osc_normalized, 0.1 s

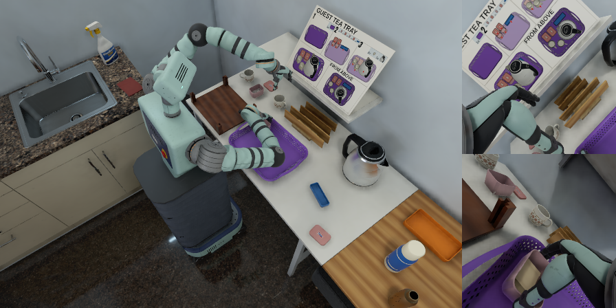R 485 -12 47, 0 0 -100, 100 5 0, 79, tips 13 -10 103, 17 82 105, 3 82 105. L 550 -71 352, 0 0 -100, -100 0 0, 80, tips 13 7 104, 18 -86 105, 3 -85 105. Base. Camera -168 -834 1318, 26 50 -83, 82 -56 -8

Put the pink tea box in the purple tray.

[0.000, 0.000, 0.000, 0.000, 0.000, 0.000, -0.99, 0.000, -0.006, -0.004, 0.000, 0.007, 0.001, 0.000, 0.008, 0.000, 0.000, 0.000, 0.000, 0.000, 0.000, 0.000, -0.97, 0.000, 0.000, 0.000, 0.000, 0.000, 0.000, 0.000, 0.000, 0.000, 0.000, 0.000, 0.000]
